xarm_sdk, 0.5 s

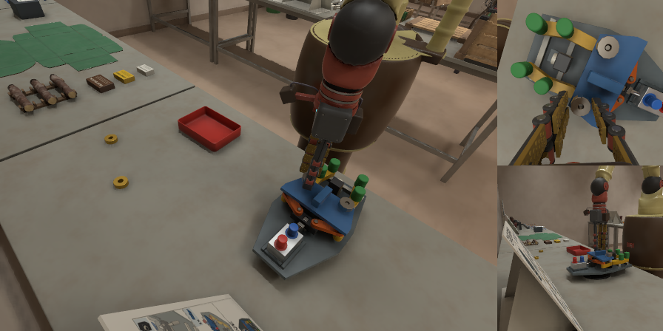R 530 121 120, 0 0 -100, 93 36 0, 35. Base. Camera 927 226 504, -60 -39 -70, -61 79 8
arm.set_servo_cartesian([529.9, 120.7, 119.5, 180.0, 0.1, 111.0])
arm.set_gripper_position(226)
base.move(0.0, 0.0, 0.0)

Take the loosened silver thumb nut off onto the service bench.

arm.set_servo_cartesian([530.1, 120.5, 119.0, 179.9, -0.3, 49.6])
